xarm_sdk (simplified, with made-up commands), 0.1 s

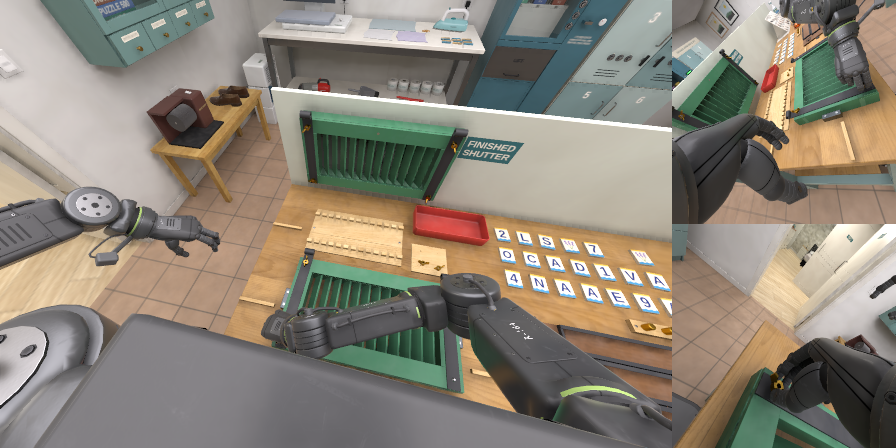R 180 172 65, 0 0 -100, 12 99 0, 7, tips 12 28 104, 20 48 105, 5 46 105, -8 36 47, -18 35 43. L 303 395 211, 0 0 -100, -51 86 0, 53, tips 13 -6 104, 20 -72 105, 6 -72 105, -8 -34 55, -18 -33 50. Base. Camera 122 19 690, 56 13 -82, 22 -98 0
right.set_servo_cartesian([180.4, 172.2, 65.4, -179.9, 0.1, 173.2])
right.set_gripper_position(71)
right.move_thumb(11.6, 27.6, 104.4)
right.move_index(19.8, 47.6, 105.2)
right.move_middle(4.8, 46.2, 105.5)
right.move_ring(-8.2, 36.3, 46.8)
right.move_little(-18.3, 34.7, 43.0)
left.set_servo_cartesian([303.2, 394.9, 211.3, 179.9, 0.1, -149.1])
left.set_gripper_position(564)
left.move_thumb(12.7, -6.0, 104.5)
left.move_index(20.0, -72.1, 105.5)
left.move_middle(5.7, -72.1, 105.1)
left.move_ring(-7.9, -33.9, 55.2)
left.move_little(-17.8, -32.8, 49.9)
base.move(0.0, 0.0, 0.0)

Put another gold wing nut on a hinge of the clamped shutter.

right.set_servo_cartesian([180.3, 171.9, 64.0, -179.9, 0.0, 172.5])
right.set_gripper_position(0)
right.move_thumb(12.6, 37.7, 101.4)
right.move_index(19.0, 42.7, 103.5)
right.move_middle(5.3, 41.9, 102.8)
right.move_ring(-8.3, 36.5, 46.5)
right.move_little(-18.0, 34.7, 43.0)
left.set_servo_cartesian([303.3, 395.1, 211.2, 179.9, 0.1, -149.1])
left.set_gripper_position(565)
left.move_thumb(12.8, -5.6, 104.5)
left.move_index(20.0, -72.3, 105.5)
left.move_middle(5.7, -71.6, 105.2)
left.move_ring(-7.9, -33.9, 55.3)
left.move_little(-17.4, -32.9, 49.3)
base.move(0.0, 0.1, 0.0)
